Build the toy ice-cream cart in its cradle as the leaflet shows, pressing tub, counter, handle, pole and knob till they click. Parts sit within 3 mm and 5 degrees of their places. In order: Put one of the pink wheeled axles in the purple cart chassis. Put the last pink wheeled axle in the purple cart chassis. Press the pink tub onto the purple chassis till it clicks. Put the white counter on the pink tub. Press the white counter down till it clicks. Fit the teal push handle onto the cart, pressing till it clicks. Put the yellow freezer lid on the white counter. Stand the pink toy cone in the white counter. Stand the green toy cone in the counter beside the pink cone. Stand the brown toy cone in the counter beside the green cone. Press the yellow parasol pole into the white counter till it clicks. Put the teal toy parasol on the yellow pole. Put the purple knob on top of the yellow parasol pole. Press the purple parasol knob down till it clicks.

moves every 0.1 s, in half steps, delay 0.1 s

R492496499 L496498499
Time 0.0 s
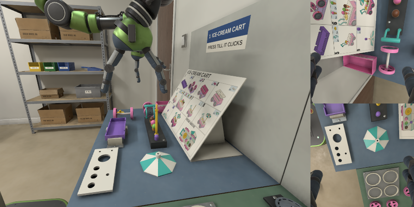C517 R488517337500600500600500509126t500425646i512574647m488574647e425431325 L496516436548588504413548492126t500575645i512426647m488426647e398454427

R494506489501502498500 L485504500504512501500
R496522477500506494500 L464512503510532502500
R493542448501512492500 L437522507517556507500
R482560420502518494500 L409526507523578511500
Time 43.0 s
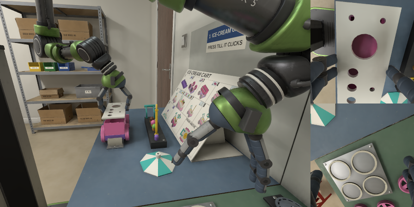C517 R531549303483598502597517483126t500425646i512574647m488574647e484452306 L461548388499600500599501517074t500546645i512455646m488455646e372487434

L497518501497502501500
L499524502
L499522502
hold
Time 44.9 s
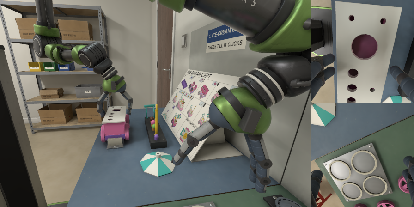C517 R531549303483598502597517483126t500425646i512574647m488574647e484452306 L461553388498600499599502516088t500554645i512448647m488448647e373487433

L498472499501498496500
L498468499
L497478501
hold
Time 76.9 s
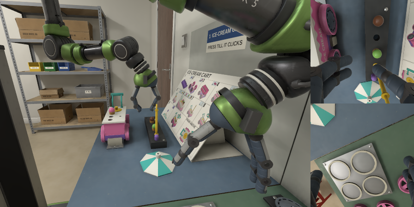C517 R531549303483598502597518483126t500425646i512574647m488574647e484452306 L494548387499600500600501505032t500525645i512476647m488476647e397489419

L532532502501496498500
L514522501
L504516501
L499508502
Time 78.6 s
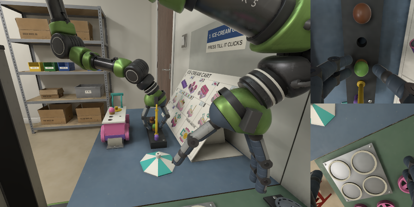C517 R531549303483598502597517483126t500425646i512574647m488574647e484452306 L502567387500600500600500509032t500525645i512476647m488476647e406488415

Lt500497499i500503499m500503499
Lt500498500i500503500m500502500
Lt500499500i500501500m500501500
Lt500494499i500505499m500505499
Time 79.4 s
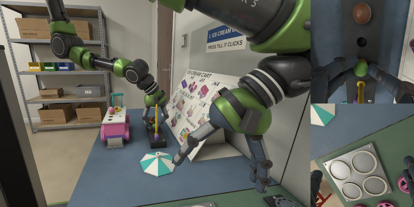C517 R531549303483598502597518483126t500425646i512574647m488574647e484452306 L502567387500600500600500509016t500517645i512485646m488483646e406488415

L497496501t500490496i500507498m500508498
L497480501i500507498
L496462500t500495498i500505498m500505498
L490444498500498500500
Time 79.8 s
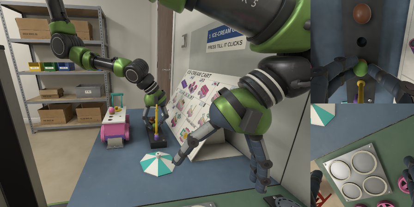C517 R531549303483598502597518483126t500425646i512574647m488574647e484452306 L502566387500600500600500509014t500516644i512485646m488484646e406488416

L478434496500494500500
L455430489500488500500i500504499
L432428482500484500500
L413426476500480500500t500492497i500505498m500506498
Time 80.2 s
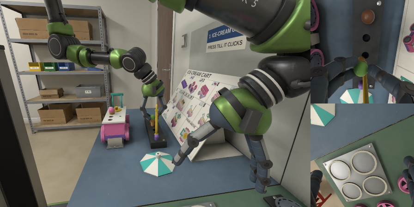C517 R531549303483598502597518483126t500425646i512574647m488574647e484452306 L498555386500600500599500512015t500517644i512486646m488484646e401488417

L401426472500476500500i500507498m500507498
L388432467500474500500t500491497m500508498
L379442463499472502500
L382462472499474502500
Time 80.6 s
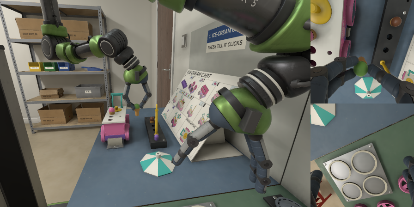C517 R531549303483598502597518483126t500425646i512574647m488574647e484452306 L481542381501600500597499526014t500516644i512486646m488484646e390489422

L393482488499478502500
L422504501499484502500
L450516508499490502500
L474520507t500493498i500506498m500506498
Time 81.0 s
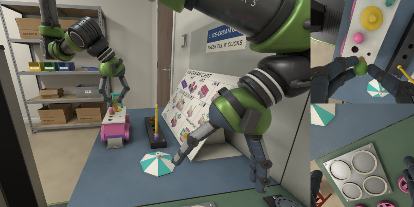C517 R530549303483598502597518483126t500425646i512574647m488574647e484452306 L462537378501600500592499539014t500516644i512485646m488484646e382488429

L487516506t500495498i500505498m500505498
hold
L497504501
Li500504499
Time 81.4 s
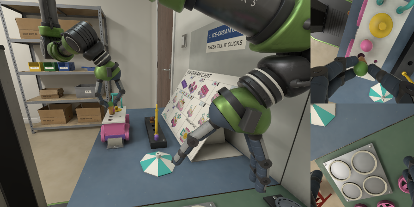C517 R531549303483598502597518483126t500425646i512574647m488574647e484452306 L459540379500600499591500541015t500516644i512486646m488484646e380488431

hold
hold
L495510502498500499500
L494522504496500499500
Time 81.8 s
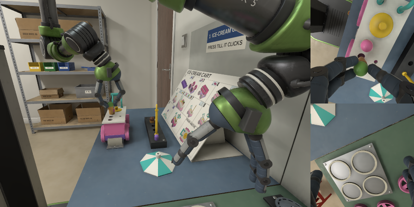C517 R531549303483598502597517483126t500425646i512574647m488574647e484452306 L459540378500600499591500541015t500516644i512485646m488484646e380488431

L494530504
L497530503
L497526501
L497522501
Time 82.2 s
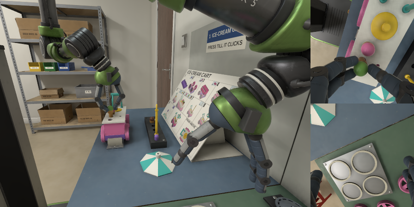C517 R531549303483598502597517483126t500425646i512574647m488574647e484452306 L459545379501600498591500541015t500516644i512485646m488484646e379488432

hold
hold
hold
L497500501t500496499i500504499m500504499
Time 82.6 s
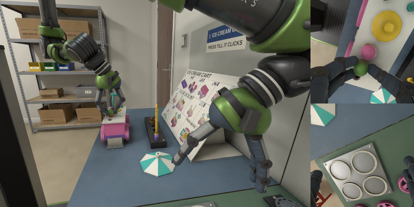C517 R531549303483598502597518483126t500425646i512574647m488574647e484452306 L459548379501600498591500541015t500516644i512485646m488484646e379488432

Lt500499500i500501500m500501500
Lt500501500i500499500m500499500
Lt500502500i500498500m500498500
Lt500503500i500496500m500497500
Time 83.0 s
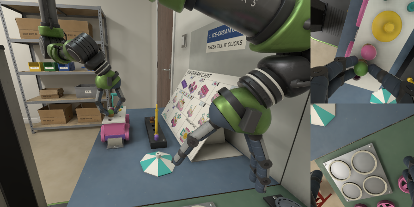C517 R531549303483598502597517483126t500425646i512574647m488574647e484452306 L459548379501600498591500541017t500518645i512485647m488483646e379488432

Lt500504500i500495500m500495500
Lt500505500i500493500m500495500
Lm500496500
Lt500503501
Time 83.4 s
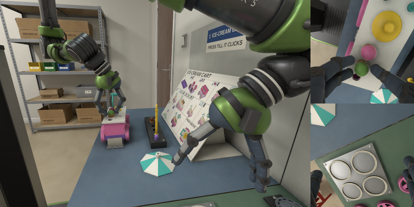C517 R531549303483598502597517483126t500425646i512574647m488574647e484452306 L459548379501600498591500541027t500523645i512479647m488478646e379488432

hold
L500494500
L500476500
L499456502
L507448509500496500500
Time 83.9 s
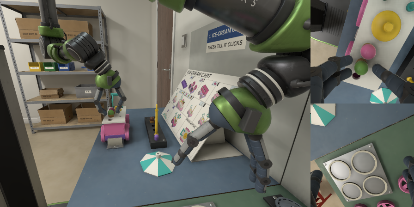C517 R531549303483598502597518483126t500425646i512574647m488574647e484452306 L459547379501600498591500541031t500525646i512476647m488477646e379488432

L520452519500492500500
L550472537500484500500
L575496555502476501500
L595518570502468501500
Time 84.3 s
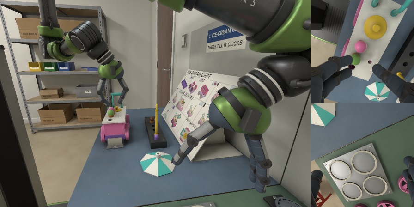C517 R530549303483598502597517483126t500425646i512574647m488574647e484452306 L463538382501600498589500546031t500525646i512476647m488476646e380488430

L605530576502464501500
L608540580502464501500
L605546578503464499500
L590548570503468499500
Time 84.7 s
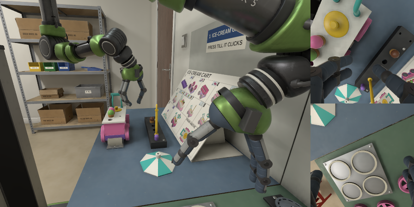C517 R531549303483598502597517483126t500425646i512574647m488574647e484452306 L482543395500600498578501563031t500525646i512476647m488476646e390489422

L576548558503474499500
L551542540503484499500
L529534524503490499500
L513524511
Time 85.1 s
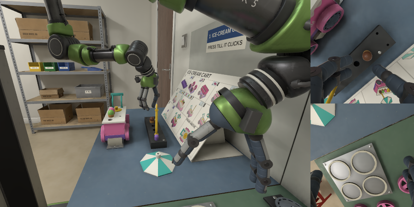C517 R531549303483598502597517483126t500425646i512574647m488574647e484452306 L496552406499600499566501575031t500525646i512476647m488476646e402488418

L502516505
L499508502
hold
hold
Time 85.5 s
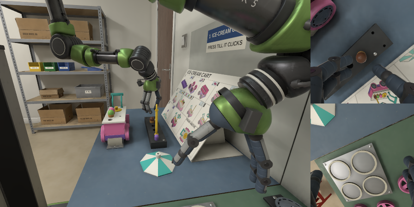C517 R531549303483598502597517483126t500425646i512574647m488574647e484452306 L498556407500600500564500577031t500525646i512476647m488476646e404488417

hold
L498522499
L496544499
L496554499
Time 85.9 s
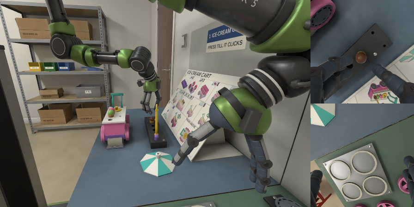C517 R531549303483598502597518483126t500425646i512574647m488574647e484452306 L498557407500600500564500577031t500525646i512476647m488476646e405488417

L498548499
L497534501
L497522501
L497510501
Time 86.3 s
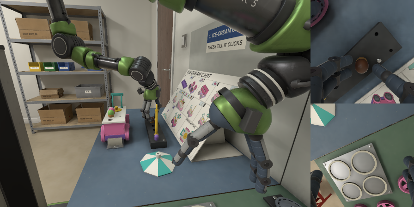C517 R531549303483598502597518483126t500425646i512574647m488574647e484452306 L498566407500600500564500577031t500525646i512476647m488476646e406488417

hold
hold
hold
Lt500491500i500509500m500508500
Lt500497499i500502499m500501500
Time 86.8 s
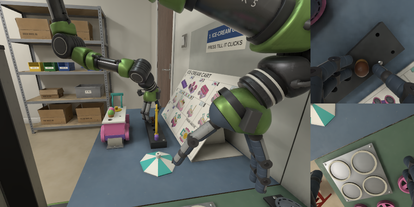C517 R531549303483598502597518483126t500425646i512574647m488574647e484452306 L498567407500600500564500577031t500525646i512477647m488477646e407488417

Lt500494498i500505499m500504499
Lt500495500i500505500m500505500
Lt500497501i500504501m500504501
Lt500502501i500504501m500504501
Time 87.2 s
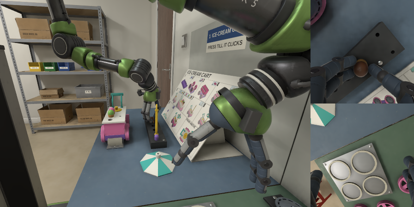C517 R531549303483598502597518483126t500425646i512574647m488574647e484452306 L498567407500600500564500577018t500518645i512483647m488482646e407488417

Lt500498499i500501499m500501499
Lt500493497i500504498m500504498
Lt500488495i500506497m500506497
Lt500489496
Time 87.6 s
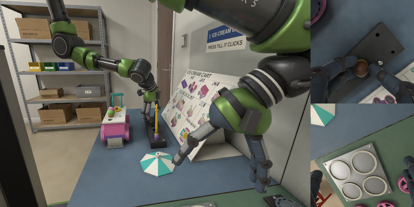C517 R531549303483598502597518483126t500425646i512574647m488574647e484452306 L498567407500600500564500577016t500517645i512484646m488483646e407488417

L497490501i500507498m500507498
L497472501
L496454499i500508497m500508497
L492442493500502500500t500492497
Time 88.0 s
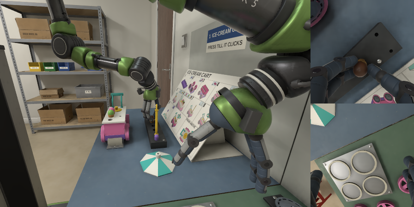C517 R531549303483598502597518483126t500425646i512574647m488574647e484452306 L498564407500600500564500577015t500515644i512484646m488483646e406488417

L477436476500506500500
L459432451500514500500
L439430431500522500500
L425430417500526500500
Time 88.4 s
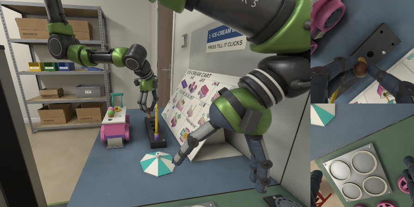C517 R531549303483598502597518483126t500425646i512574647m488574647e484452306 L494553401500600500568500573015t500516644i512485646m488483646e401488418

L420432408500528500500
L421438402499530502500
L419446401497530501500
L417456405497530501500
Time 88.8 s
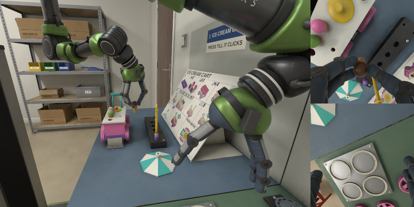C517 R530549303483598502597518483126t500425646i512574647m488574647e484452306 L480541384501600501580499560015t500516644i512485646m488483646e393489420

L417470422497526501500
L419488449497524501500
L432504475499518502500
L450518495499514502500
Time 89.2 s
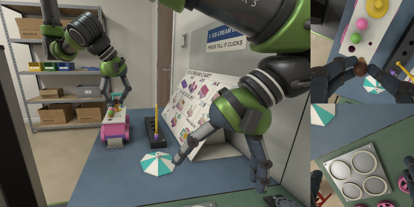C517 R531549303483598502597518483126t500425646i512574647m488574647e484452306 L465536371501600500589499546015t500516644i512485646m488483646e389489423

L473520502
L485520505
L495512502
hold
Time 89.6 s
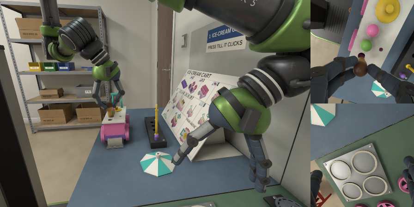C517 R530549303483598502597517483126t500425646i512574647m488574647e484452306 L460540371500600500591500542015t500516644i512485646m488483646e385489427

hold
L497500501
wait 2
L499510504499500504500
L498522506499500508500
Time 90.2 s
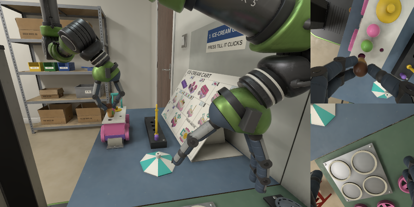C517 R531549303483598502597517483126t500425646i512574647m488574647e484452306 L460540371500600499591500542015t500516644i512485646m488483646e385489427

L499532504
L499534504
L497530501
L497522501
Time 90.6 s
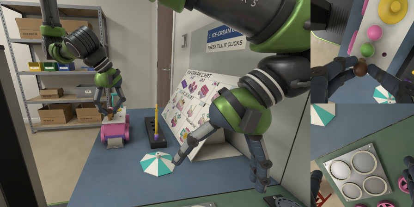C517 R531549303483598502597518483126t500425646i512574647m488574647e484452306 L460546372496600499591504542015t500516644i512485646m488484646e386489426

L497514501
hold
hold
hold
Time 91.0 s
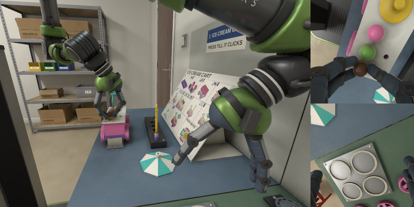C517 R531549303483598502597517483126t500425646i512574647m488574647e484452306 L460548372496600499591504542015t500516644i512485646m488484646e386489426

Lt500494498i500506498m500506498
Lt500498499i500502499m500502499
Lt500501500i500499500m500499500
Lt500502500i500498500m500498500
Lt500503500i500497500m500497500
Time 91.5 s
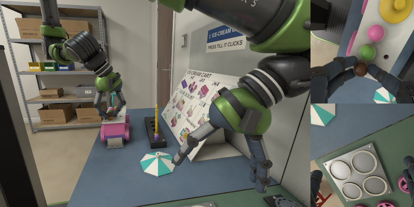C517 R531549303483598502597518483126t500425646i512574647m488574647e484452306 L460548372496600499591504542017t500517644i512484646m488483646e386489427

Lt500504500i500496500m500496500
Lt500503500
Lt500503500i500496500
L497494501m500498500
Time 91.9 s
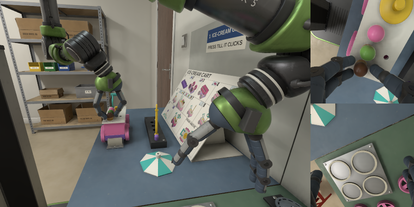C517 R531549303483598502597518483126t500425646i512574647m488574647e484452306 L460548372496600499591504542024t500521645i512480646m488479646e386489427

L497474501t500502501
L502454501
L516442502501502498500
L536442506501504496500
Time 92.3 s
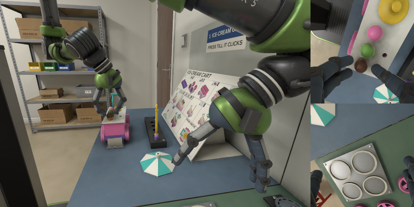C517 R531549303483598502597518483126t500425646i512574647m488574647e484452306 L460545372496600499591504542029t500524645i512478646m488477646e386489427

L574450510502504494500
L608458515504506491500
L633464518504506489500
L638468520505506487500
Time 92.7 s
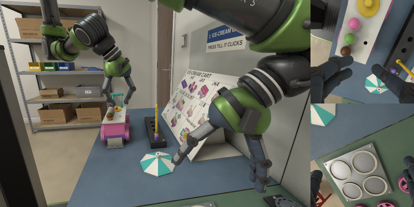C517 R530549303483598502597517483126t500425646i512574647m488574647e484452306 L472535373499600500592501539029t500524646i512477646m488477646e391489421

L630476519503506486500
L614482517503506488500
L583492514504504491500
L555502509503504493500
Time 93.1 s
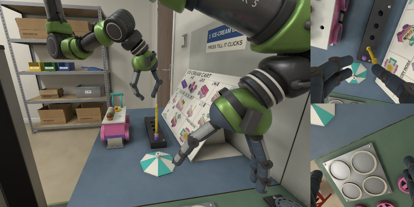C517 R531549303483598502597518483126t500425646i512574647m488574647e484452306 L497531376506600502593493536029t500524646i512477646m488477646e403488414

L526510504
L509512504
L501508503
L499502502
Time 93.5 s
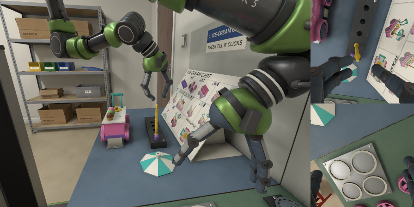C517 R531549303483598502597518483126t500425646i512574647m488574647e484452306 L504532377509600503594490534029t500524646i512477646m488477646e408487412

hold
hold
L497520501t500495500i500504500m500504500
L497544501
L497568501i500504500m500504500
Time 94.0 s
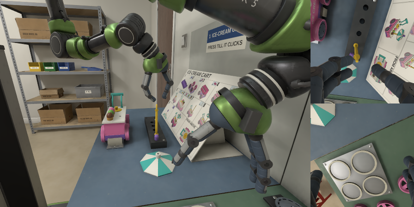C517 R531549303483598502597518483126t500425646i512574647m488574647e484452306 L505533377509600503594490534028t500523646i512478646m488478646e408487412

L497578501t500497499m500502500
L497584501t500499500
L497582501t500501500
L497566501t500501500
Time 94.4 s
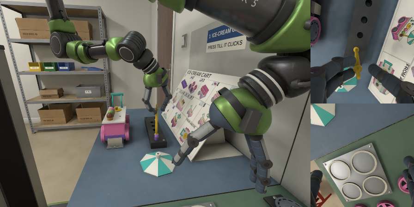C517 R531549303483598502597517483126t500425646i512574647m488574647e484452306 L505547377509600504594490534020t500518645i512482646m488481646e408487412

L497548501
L497530501
L497518501
L497510501
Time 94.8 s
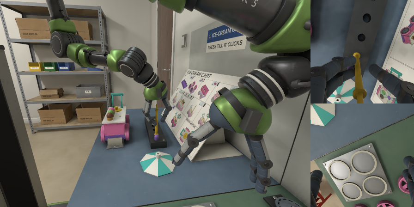C517 R531549303483598502597518483126t500425646i512574647m488574647e484452306 L505557377509600504594490534020t500519645i512482646m488481646e409487411

hold
hold
hold
Lt500497500i500503500m500503500
Lt500496500i500504500m500504500
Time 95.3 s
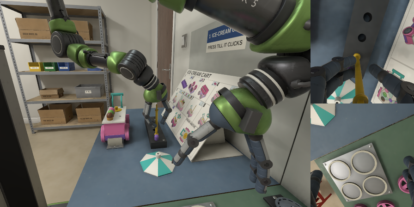C517 R531549303483598502597518483126t500425646i512574647m488574647e484452306 L505559377509600503594490534020t500519645i512482646m488482646e409487411

Lt500496500i500504500
Lt500496500i500504500m500504500
Lt500496500i500504500m500504500
Lt500496500i500504500m500504500
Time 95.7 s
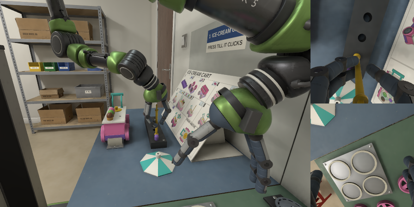C517 R531549303483598502597518483126t500425646i512574647m488574647e484452306 L505559377509600503594490534011t500514645i512487646m488486646e409487411

Lt500496500i500504500m500504500
Lt500496500i500505500m500504500
Lt500496500i500505500m500504500
Lt500496500i500505500m500504500
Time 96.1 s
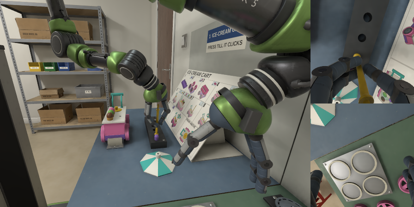C517 R531549303483598502597518483126t500425646i512574647m488574647e484452306 L505559377509600503594490534001t500509645i512492647m488491646e409487411

L497494503t500496500m500504500
L497480503t500499499i500501499m500501499
L497464503t500498499i500501499m500501499
L488446502t500497499i500503499m500503499
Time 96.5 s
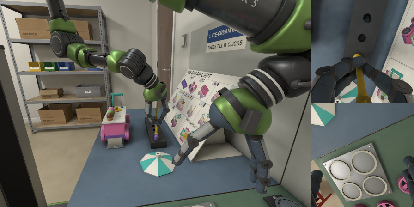C517 R531549303483598502597518483126t500425646i512574647m488574647e484452306 L504557377509600504594490534000t500507645i512495646m488493646e409487411

L475436503500502500500
L455436504500506500500t500497499
L437440507500510500500
L424444508500512500500
